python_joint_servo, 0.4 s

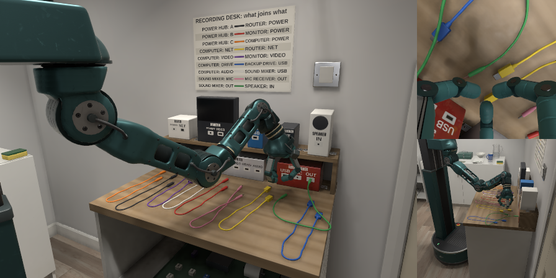R joints 3 51 76 -32 -99 -138, 635 -91 60, 0 0 -100, -53 85 -1, 19, tips 0 -18 137, 15 9 137, -16 9 137. Torso joints 514. Base. Camera -96 -536 430, 66 70 -26, 72 -69 -2
arm.servo_j([0.059, 0.891, 1.325, -0.565, -1.732, -2.417])
arm.gripper.move(0.019)
arm.move_thumb(0.000, -0.018, 0.137)
arm.move_index(0.015, 0.009, 0.137)
arm.move_middle(-0.016, 0.009, 0.137)
torso.move(0.514)
base.move(0.000, 0.000, 0.000)

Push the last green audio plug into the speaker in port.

arm.servo_j([0.065, 0.884, 1.311, -0.558, -1.714, -2.413])
arm.move_thumb(0.000, -0.017, 0.137)
arm.move_middle(-0.015, 0.009, 0.136)
